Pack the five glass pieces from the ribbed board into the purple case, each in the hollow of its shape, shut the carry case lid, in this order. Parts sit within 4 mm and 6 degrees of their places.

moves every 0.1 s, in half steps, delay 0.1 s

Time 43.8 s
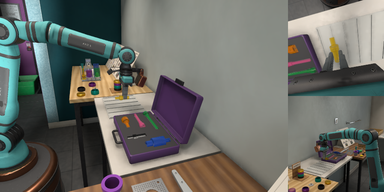C521 R478592475494600499466499594018

R550494331499500496500
R550498331499500496500
R552502330499500496500
R552506330499500496500
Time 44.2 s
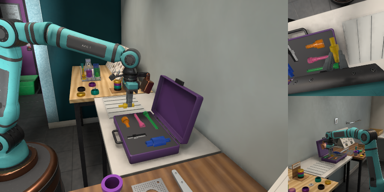C521 R486592448496600500466499594018

R553510332499500496500
R551512338499500496500
R546512357499500496500
R538512380
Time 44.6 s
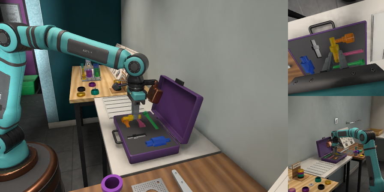C521 R495593422498600500467499594018

R529510413
R519506441499500497500
R509502467
hold
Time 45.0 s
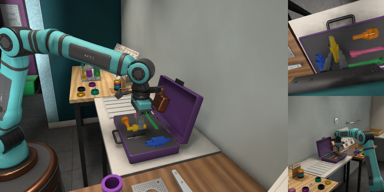C521 R500595407499600500467500594018

R499498496
hold
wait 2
R497504501
R497512501
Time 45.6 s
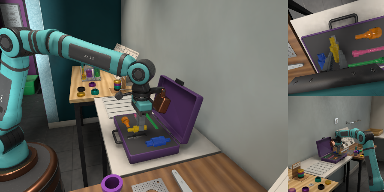C521 R500596406500600500467500594018

R497522501
R498530499
R498532499
R498528499
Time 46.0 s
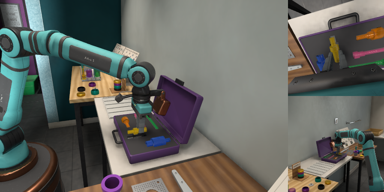C521 R500599406500600500467500594018

R496522501
R496514501
hold
R498502499
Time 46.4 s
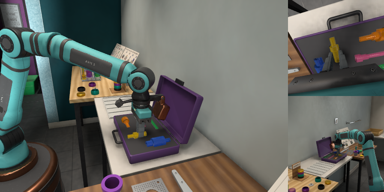C521 R500603406500600500467500594018

hold
hold
R498498499500500500510
R498498499500500500508
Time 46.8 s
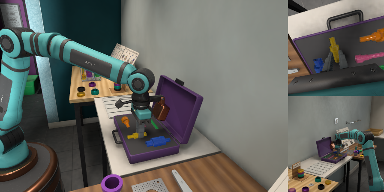C521 R500604406500600500467500594018

hold
hold
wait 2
R497486501
R497472501
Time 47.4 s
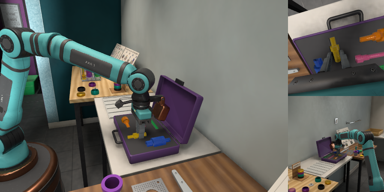C521 R500604406500600500467500594026

R501442504501500498500
R507416509501500496500
R524388521503500491500
R542370536506500483500
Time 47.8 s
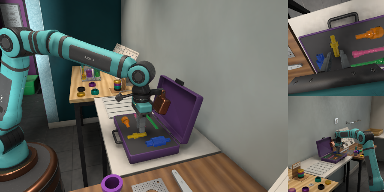C521 R501595407501600500467500594026

R559358548508500477500
R571356557509500474540
R582358561509500474540
R591364562509500474540
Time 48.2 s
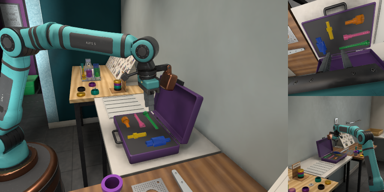C521 R511573414513599504467500594042

R598374564509500475523
R600384565509500475500
R596404559507500479500
R583422553506498483500
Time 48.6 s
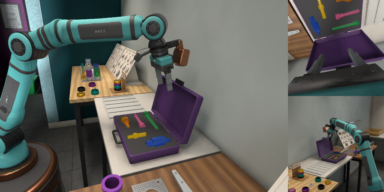C521 R527554425526596509467500594076

R564444540505498487500
R543462528
R522478516
hold
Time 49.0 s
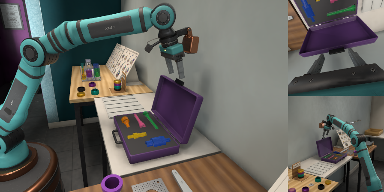C521 R537545431532594511466500594076

hold
R498496499
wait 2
R500504500
R504512501
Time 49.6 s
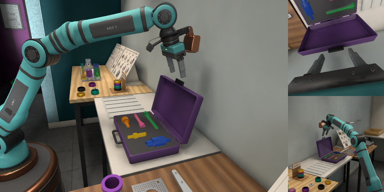C521 R538544431532594511466500594076

R509528503
R515540505
R513540505
R511530504
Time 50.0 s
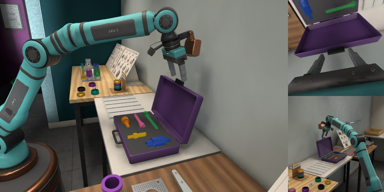C521 R540549432532594511466500594076

R505516504
hold
R497500501
R496498499500502500474
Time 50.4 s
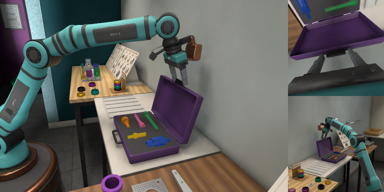C521 R542553433532594511466500594076

hold
hold
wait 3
R491494497501500498500
R479492495
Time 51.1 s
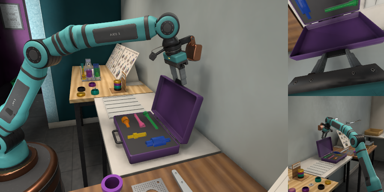C521 R541553433532594511467500594060

R457488485501500496500
R433484478501500496500
R406486467502500494500
R387492460503500492500
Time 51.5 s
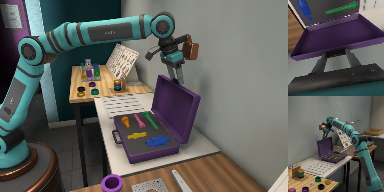C521 R537552431534593512467500594060

R370504454503500491500
R362518451503500491500
R361536450503500491500
R364550452503500491500
